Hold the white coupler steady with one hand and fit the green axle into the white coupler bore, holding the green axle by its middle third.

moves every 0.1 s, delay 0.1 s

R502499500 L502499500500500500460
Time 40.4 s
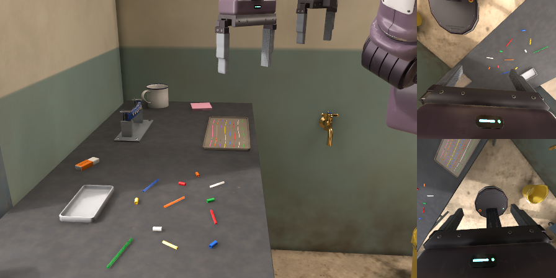C519 R569522509500600500575500566110e650448517 L518528439500600500425500434110e561461377

R502499500500503500500 L499501498501503500460e502499501
R501500500500509500500 L494504494502507500460e507497500
R501500499500516500500 L490508490503511499500e505499499
R501500499500522500500 L486511488504514498500e499503497
R501499500500529500500 L483513487504516498460
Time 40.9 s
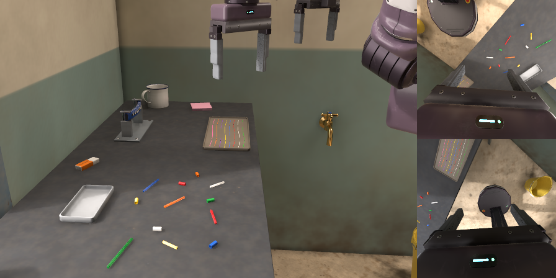C519 R569522509500600500586500551110e650448518 L514531436502600503417504445092e563461377

R501499500500534500500 L483513486505517499460
R502500500500535500500 L485513486505518499460
R503499500500536501500 L485513487504518499465
R503499500500536501500 L485513487504517498500
R502500501500536500500e496502501 L486513487504517498500e487505501
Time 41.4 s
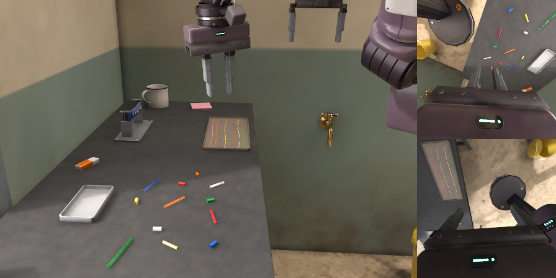C519 R569522509500600500599500488110e647451523 L504539429509599510404511476021e560464375

R501500500500536499500 L486514487505517498500e487504502
R501499499500536500500e498500497 L486514486505517498500
R501499499500536500500 L486514487504517499500
R503499500500536500500e499499498 L487514488504517499500
R502500501500536500500 L487514488505517499500
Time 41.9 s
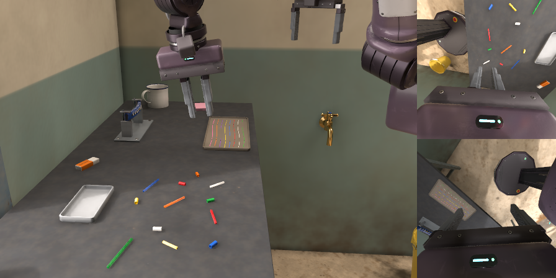C519 R569522508500600500568500427110e646452524 L495547421517597515402516510021e554465378

R502500500500536500500e499500499 L487514487505517499500
R501500499500536500500 L488514487504518498500
R502499500501536500500e499499498 L489515488504518498500
R502500500500536500500 L489515489505517499500
R502500500500536500500e499500498 L489515488505517499500
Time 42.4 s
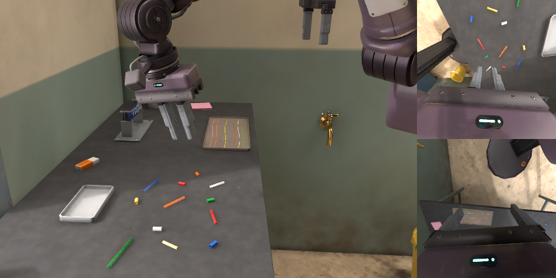C519 R569522509500600500505500400110e646451524 L488556415527595517412517543021e545465385

R502499500500536501500e501499495 L490515488504517498500
R502499500500536500500e500499496 L490516489504517498500
R502499500500536500500e497500499 L491516490505517499500
R501499500500536500500e497500499 L491516490505517499500
R502500499500537500500e497500499 L492517489505517498500
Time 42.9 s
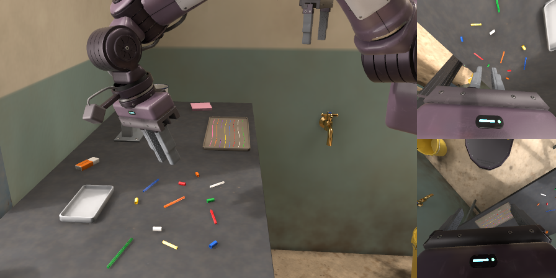C519 R569522509500600500440500420110e647451523 L481565409535592515432515571021e535468395

R502500500500537500500e497500498 L493517490504517498500
R502499500500536500500e497501499 L494518491504517499500
R502499500500536500500e497501499 L494518492505517499500
R502500500500536500500e497500499 L495518492505517498500
R501500500501536500500e497500498 L496519492504517498500
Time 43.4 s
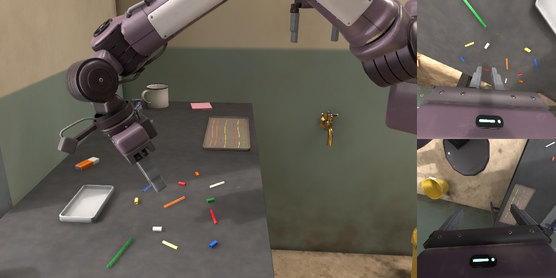C519 R569522509500600500402500478110e647451524 L477575403544589510460510591021e525475404

R501499500501536500500e497501498 L498520494505517499500
R502499499500536500500e498501499 L499521495505517499500
R502499499500534500500 L500519495504516499500
R502500500500530500500e497500499 L502516497503514499500
R502500500500523500500 L502512498503510499500
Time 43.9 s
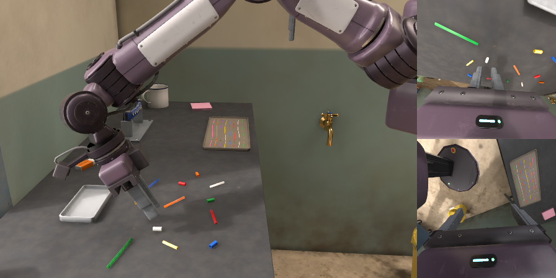C519 R569522509500600500410500544110e646452524 L475587400549587502491503600021e518483411

R502499500500517500500e498501499 L502508499502506500500
R502500500500510500500 L502504500501503500500
R502500500500504500500 L502501500
hold
hold
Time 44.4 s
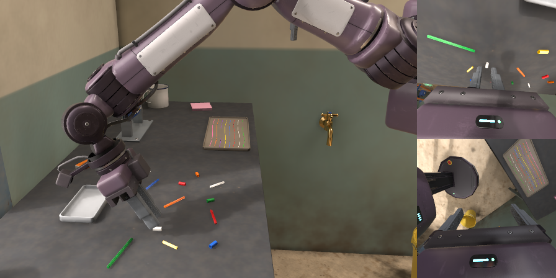C519 R569522509500600500422500563110e646452524 L475590400550587500499500600021e517486412

hold
hold
hold
R503499500 L503497500
R504499500
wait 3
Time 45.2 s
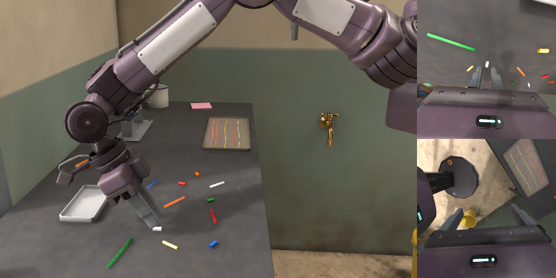C519 R570522509500600500422500563110e647452524 L476590400550587500499500600021e517486412

L502502500500501500500
L504505500500502500500
L505506500500502500500
L504505500500502501500
L503504500
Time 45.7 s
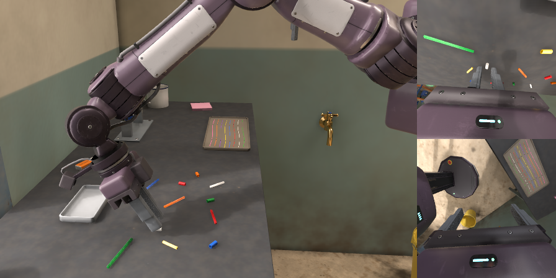C519 R569522509500600500422500563110e647452524 L477592400550586499501500600021e517486413

L502503500
L502503500
L501502500
L501501500
hold
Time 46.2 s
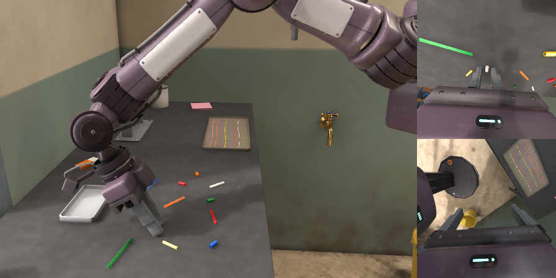C519 R569522509500600500422500563110e647452524 L477594400550587499502500600021e516487412

hold
L501501500500500500479
hold
hold
hold
hold
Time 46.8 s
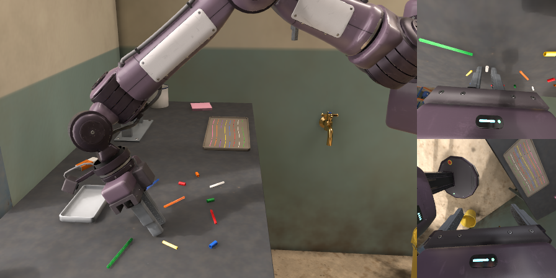C519 R570522509500600500422500563110e646452524 L477594400550587499503500600018e516488412

hold
L502501500500500500500
hold
R500500499500500501500 L502499501
R497506496499502502500 L505491505
R493514494497504503500 L509481513500498500500
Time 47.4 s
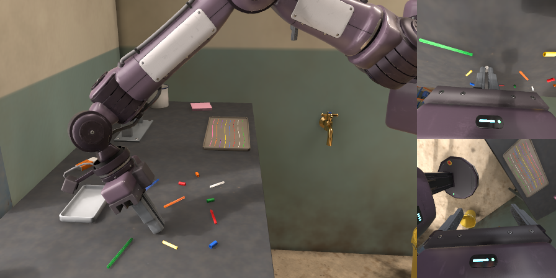C519 R569523508499600500422500563110e646452524 L477594400550587499502500600006e516487412

R490521492496505505500 L515476527500496500500
R487526489496507506500 L521478538500495500500
R484528488495508507500 L525483544500494500500
R483529487495508507500e487519518 L526488545500493499500
R483528487495508507500 L525492545500493499500
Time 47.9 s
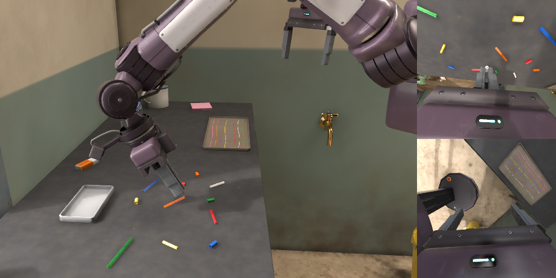C519 R561536503489599493431498572110e641460535 L487584419549587503493500600006e523475411

R484528487495508507500 L525494546501494500500
R484528488495507507500 L526496547501494500500
R484528489496507507500 L526497547500493500500
R484528488496508507500 L526499546500493500500
R484528488495508507500e486519507 L526501545500494500500
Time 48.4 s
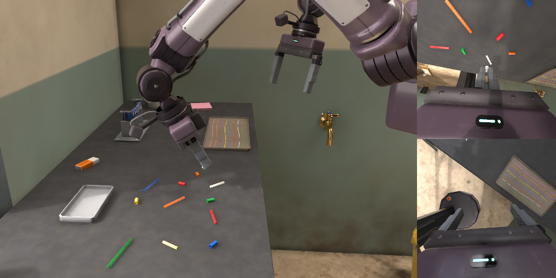C519 R551552496476596487443497582110e634471543 L500582445549587509481500598006e526472406

R483528488495508507500e486519506 L526503545501494500500
R484528489495508507500e485521505 L527504546501493500500
R484528489495507507500e485522504 L527506545501493500500
R484526489496507507500e485522502 L526508543501494500500
R486524490496507507500e487520501 L524511537500495500500
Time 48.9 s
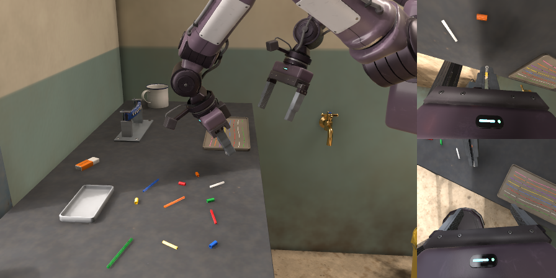C519 R541568490461591483456499590110e626482546 L514585470547587515469500595006e523478404

R489519492496506506500 L520513529500496500500
R493513495498504504500 L514512518
R496508496499502502500 L509509509501499500500
R499503498 L505504503
hold
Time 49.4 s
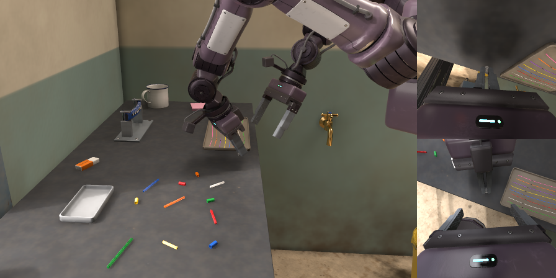C519 R536577486454587482464500593110e621490546 L522591481547587518464500593006e518483410

hold
hold
hold
R500499500 L500500499
hold
hold
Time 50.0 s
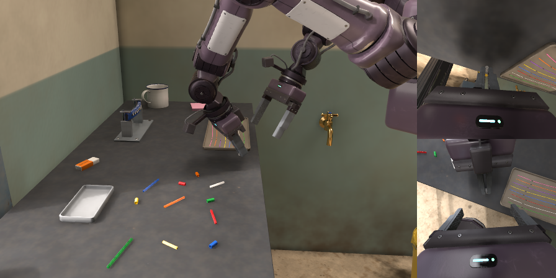C519 R536576486454587482464500593110e621490546 L522591482547587518464500593006e518484410

hold
L501502500
L501504500
L501505500
L502504500
L502503500
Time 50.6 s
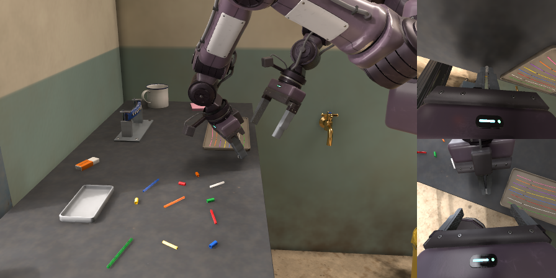C519 R535576486454587482464500593110e620490546 L522593482547587518464500593006e518485411

L501502499
L501501499
hold
hold
L501500500500500500515
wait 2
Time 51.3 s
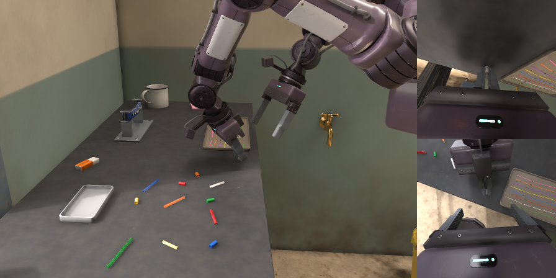C519 R535576486454587482464500593110e620490546 L522594482547586518464500593006e517485411

hold
hold
hold
R502499500 L501494496500499501500
L498485491500497500500
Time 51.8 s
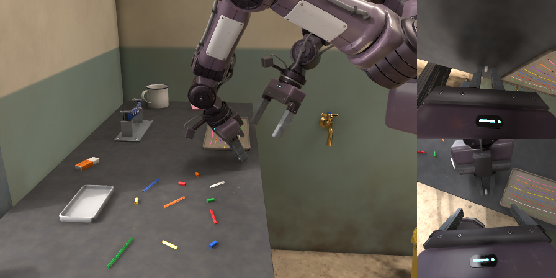C519 R535576487454587482464500593110e620490546 L522594482547587518464500593021e517485411

R501499500500500501460 L490477482500495500500
R501499500500500501460 L482476470500492500500
R501499500500500500460 L478480462500490500500
R501499500500500500460 L477485458499489500500
R499501499500500500460 L476489457499489500500e515498472
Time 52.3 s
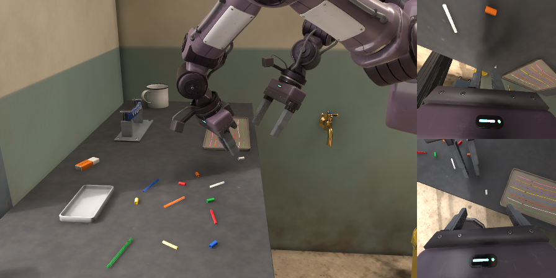C519 R535576486453586482464500593084e621490546 L513584467543587525451499587021e523483395

R494504498500500500460 L475492456500489500500e516496477
R489508495500500500460 L474494456500488500500
R484512493500500500460 L474495456499488500500
R482514492500500500460 L474496455499488500500
R482515493500500501473 L474497455499488500500
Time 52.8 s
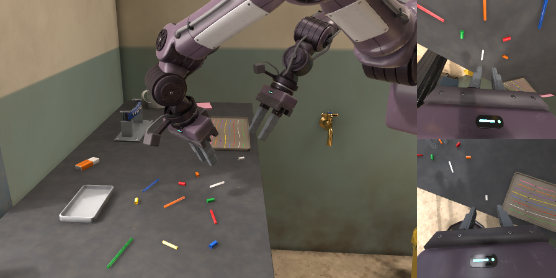C519 R529581484454587482464500593040e616493543 L498580443537586534433500574021e532482381

R485516494 L474498456499489500500
R489515496e487509487 L475499456500489501500
R493511497e491505490 L475501456500488501500
R496507497e493506493 L474502456500488500500
R498504499e495507496 L475503456500488500500
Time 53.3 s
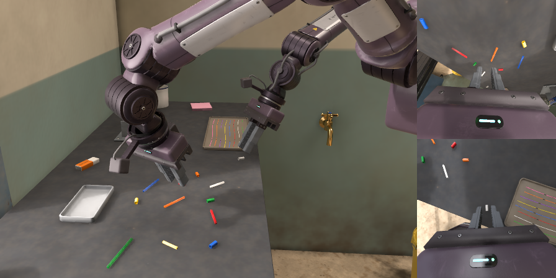C519 R522589481453586482464500593020e609498537 L483580418528586542418499557021e536482376

L475504456499488500500
L475506456499489500500
R502499500 L475508457500489500500
L477510461500490501500
L482513466500491501500
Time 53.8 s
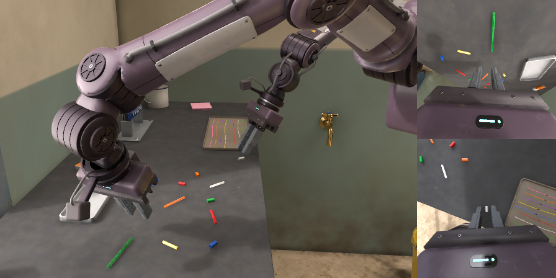C519 R521590481453586482464500593020e609500537 L468584394519586547407500537021e532489376

L488513476500493500500
L494511486
L498507494499499501500
hold
hold
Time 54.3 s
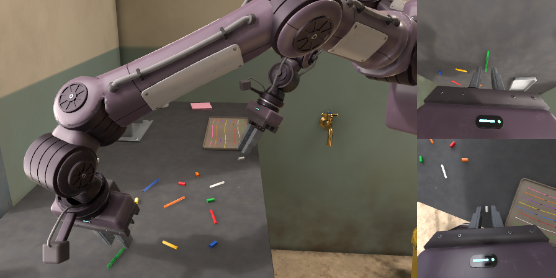C519 R521590481453586482464500593020e609500537 L462590384515587548405500530021e528497377

hold
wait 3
L503499501
hold
L503498501
hold
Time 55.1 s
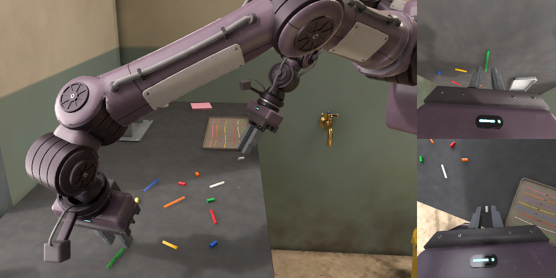C519 R521590481453586482464500593020e609500537 L463590385515587548405500530021e528497377

hold
R499502499 L503502501
R497505499 L503504503
R497506499500500499500 L504506503
R498506499 L503506503
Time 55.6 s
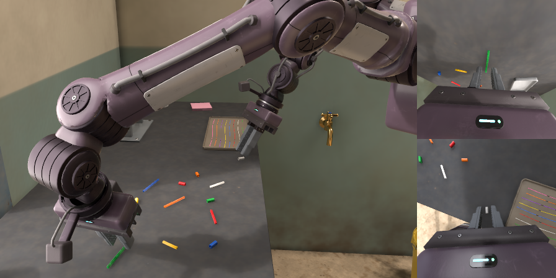C519 R520591481453586482464500593020e608501536 L463591385515587548405500530021e528498376

R499505499 L503505502
R501504499 L503503501
R501503500 L503502500
R501502500 L502502500
R501501500
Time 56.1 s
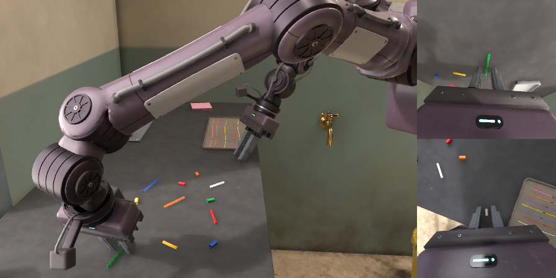C519 R519594481454587482464500593020e607503535 L463594386515587548405500530021e528499376

hold
hold
R501501500500500500479 L502500500500500500479
hold
hold
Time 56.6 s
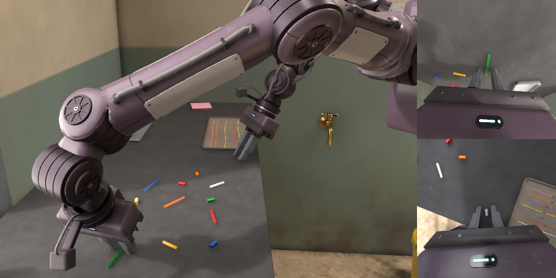C519 R519594481453587482464500593020e607503535 L463594386515587548405500530021e527499376

hold
hold
hold
hold
hold
R501500500 L503495503
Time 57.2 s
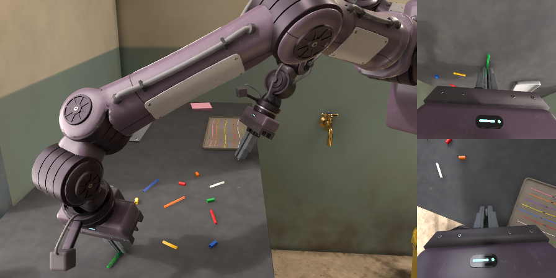C519 R519594481453587482464500593006e607503535 L463594386515587548405500530003e527499376

R501498500 L505485508500502500500
R501496500 L509478519500506500500
R502493500 L514477533500510500500
R503491500 L518481542500513500500
R502491500 L519487545500514500500
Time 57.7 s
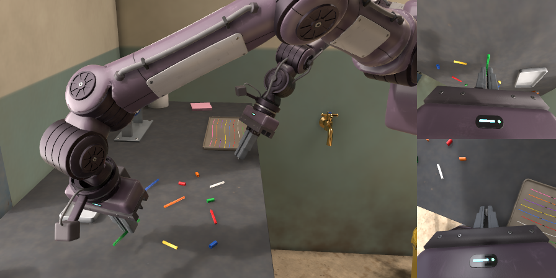C519 R519593481454587482464500593006e607502535 L466587394519587546407500538003e529492377

R502493500 L520492547501514500500
R502494499 L520495546501514500500
R502495499 L520496545500514500500
R502496500 L520497546500513500500
L520498546500513500500
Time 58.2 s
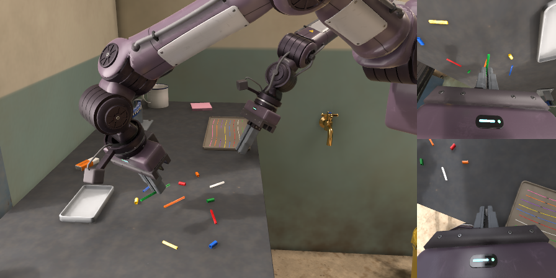C519 R520589480454587482464500593006e608500535 L476583420531587539421500561003e529484383

L521499545500513500500
L521500545501513500500
L522501545501513500500
L523502544500513500500
R502499500 L523503543500513501500
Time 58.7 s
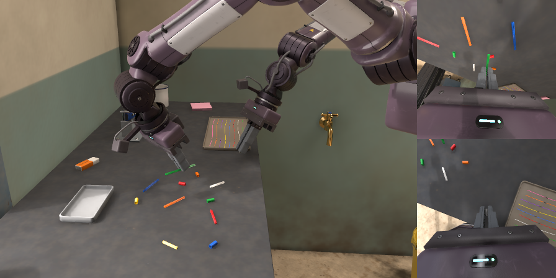C519 R520589481454587482464500593006e608500536 L487583446540587530439500579003e525482393

L524503543501512501500
L526504542501511500500
L526505537500510500500
L525505531500508500500
L522504522501505500500e497500516
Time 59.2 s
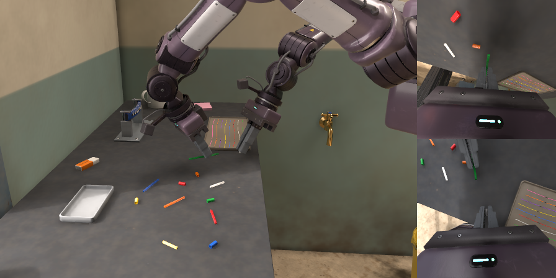C519 R520589481454587482464500593006e608500536 L500586469546587520459501591003e520481408

L518504514
L514502508501501500500
L510500504
L507499502
hold
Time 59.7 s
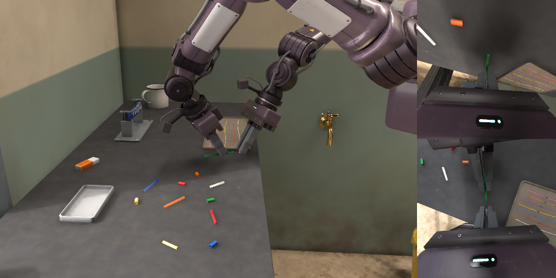C519 R520589481454587482464500593006e608500535 L509589477547586518464500593003e519481411

hold
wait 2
L501499499
L500499499
hold
hold
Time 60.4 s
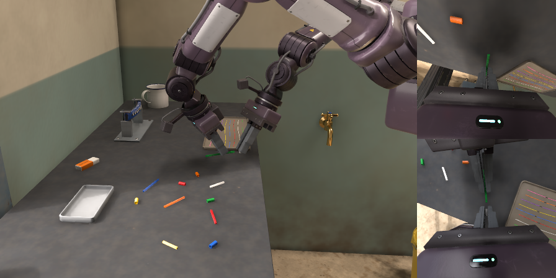C519 R520589481454587482464500593006e608500536 L509589477547586519464500593003e519481411

hold
L505500500
L508501500
L508500501
L507499502
L506499502
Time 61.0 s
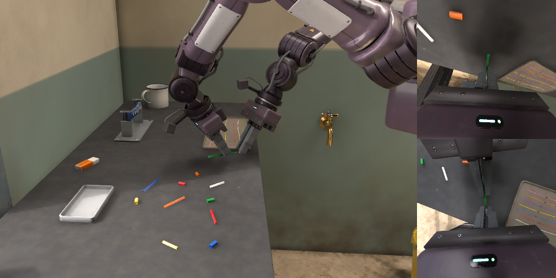C519 R520589481454587482464500593006e608500536 L511589477547586518464500593003e519482411

L505499501
R501499500 L504499501
L504499501
R500499499e498498496 L504499500
R499499499500501501500 L504499500
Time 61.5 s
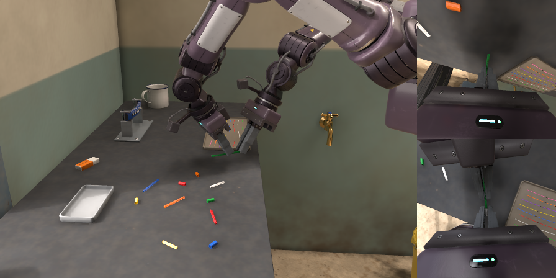C519 R520589481454587482464500593006e608500536 L513589478547586518464500593003e519481410

R499499499 L505499501500500499500
R498499499 L507499501
R498498498499500502500 L508499502
R497498498 L509499502
L509499502
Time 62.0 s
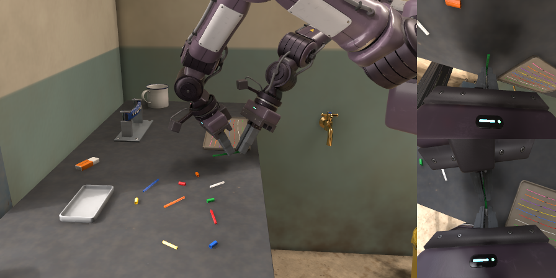C519 R520589481453587482465500594006e608499535 L514589478546587518463500593003e519481410

R497498498 L508499502
L508499502501501497500
R496498497 L508499501
hold
hold
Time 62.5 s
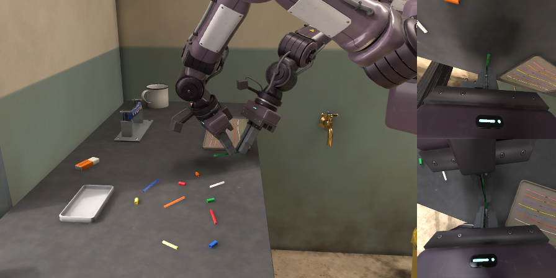C519 R520589481454587482465500593006e608500535 L514589479546587518464500593003e519482410

R497498498 L506499501
R499498498 L504499500500500499500
R500498499500500501500 L503499499
R501498499500500500500 L502499499500500500500
R502498500 L501499499
R503499500500500500500 L500499499
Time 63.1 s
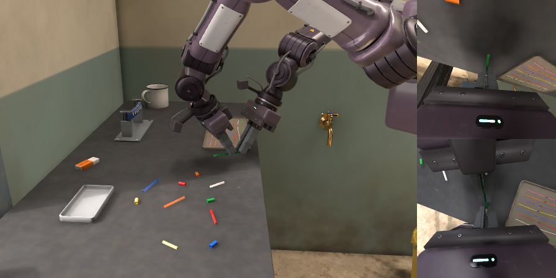C519 R520589481453587482464500593006e608500535 L514589478547587518463500593003e519481410

hold
hold
R502502500 L501502499
R501505500 L502505500
R501507500 L502507500
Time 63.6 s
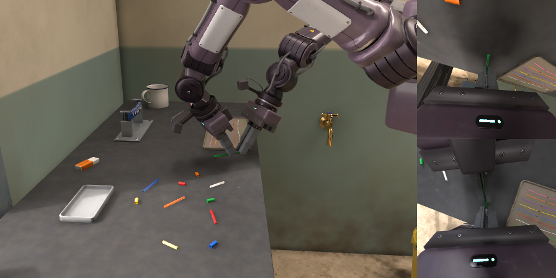C519 R520590481453587482464500593006e608500535 L515590478547586518463500593003e519482410

R501506500 L501507500
R501506500 L502506500
R501505500 L502505500
R501503500 L502504500
R501501500
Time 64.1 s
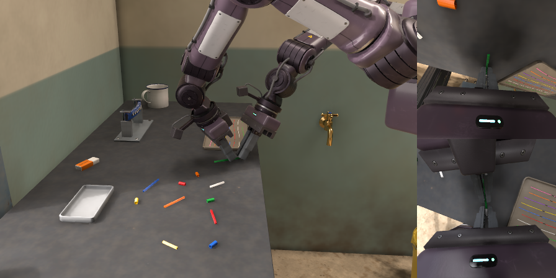C519 R520594481454587482464500593006e607502535 L515594478546587518463500593003e518483412

hold
L502500499
hold
R501499500
R501499500500500501511 L501500500500501500514
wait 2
